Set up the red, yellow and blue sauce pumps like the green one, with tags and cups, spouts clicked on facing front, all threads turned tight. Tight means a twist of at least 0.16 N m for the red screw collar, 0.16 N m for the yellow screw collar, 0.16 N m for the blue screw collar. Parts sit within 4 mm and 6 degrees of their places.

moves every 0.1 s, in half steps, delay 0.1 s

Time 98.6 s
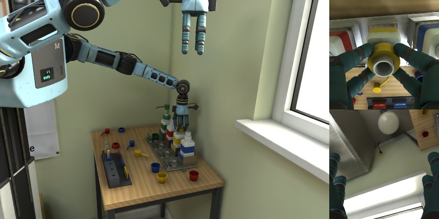C518 R518510417500600500508500600112t519434631i519566631m481566631r481434631e449487404 L524622548498600500508500400023t519519630i519480630m481481630r481518630e453540551

L496498498498630499500
L496498498498630499500
L496498498498610499500
L496496498501570498500t499495499i501511496m501508497r501489496
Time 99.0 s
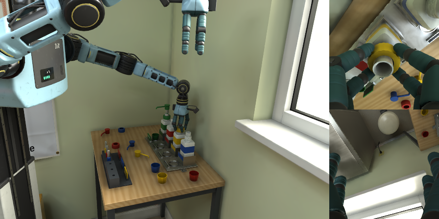C518 R518510417500600500508500600112t519434631i519566631m481566631r481434631e449487404 L525622548499600501440500420023t519519630i519480630m481482630r481518630e452540551

L497496496501534498500t499494498i501514495m501510497r501487495
Lt499493498i501516494m501512496r501485494
Lt499491497i501518493m501513495r501482493
Li501518493m501513495r501482493
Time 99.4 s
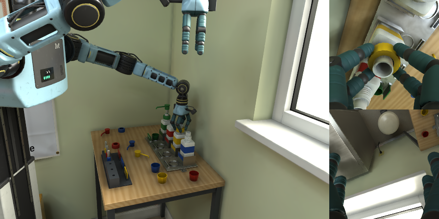C518 R518510417500600500508500600112t519434631i519566631m481566631r481434631e449487404 L524622548500600501430500429024t519519630i519479630m481481630r481519631e452540551

Lt499494498i501513495m501510496r501487495
Lt500498500i500504499m500503499r500495499
Lt500501500i500499500m500499500r500501500
Lt500503500i500497500m500497500r500503500
Lt500505500i500495500m500495500r500505500
Lt499508500i500493500m500492501r500509500
Lt499509501m500491501
Lt499504501i500497500m500494501r500505500
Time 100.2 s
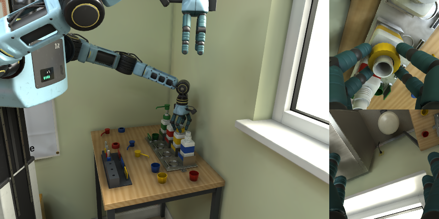C518 R518510417500600500508500600112t519434631i519566631m481566631r481434631e449487404 L525621548500600501429501429036t519526630i519473631m481475630r481525631e452540551

L496496500m500497501
L496478500
L493456496500494500500t500501500i500499500r500501500e499476515
Re502504501 L482426484500472500500t500501500
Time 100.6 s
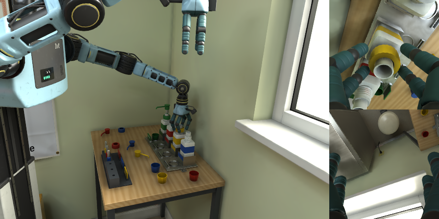C518 R518510417500600500508500600112t519434631i519566631m481566631r481434631e449487404 L525620548500600501429501429041t518529631i519472631m481471631r481529631e452539553

L461410466500442500500
L433424438500408500500i500499501
L409452416499382502500
L392480405499368502500
